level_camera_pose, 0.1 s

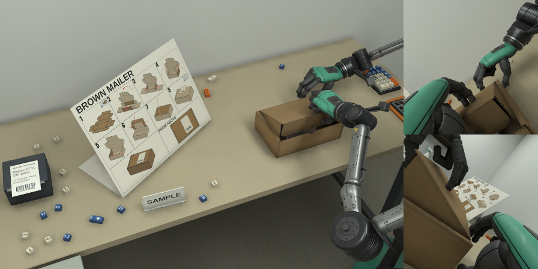R 355 1039 1225, -55 81 -20, -77 -58 -27, 44, tips 15 17 124, 23 76 125, 7 77 125, -10 40 66, -21 39 60. L 365 981 1090, -17 90 40, 35 43 -83, 49, tips 15 -16 124, 24 -80 126, 6 -80 125, -10 -41 60, -22 -40 55. Base. Camera 1089, 0 70 71, 100 0 0
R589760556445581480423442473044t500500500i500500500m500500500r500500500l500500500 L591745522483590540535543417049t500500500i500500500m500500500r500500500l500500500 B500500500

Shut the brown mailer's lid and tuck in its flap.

R589760556445582480423442473045t500501500l501500500 L592747521485593535536538415037t499498500i500502500m500502500r500500499
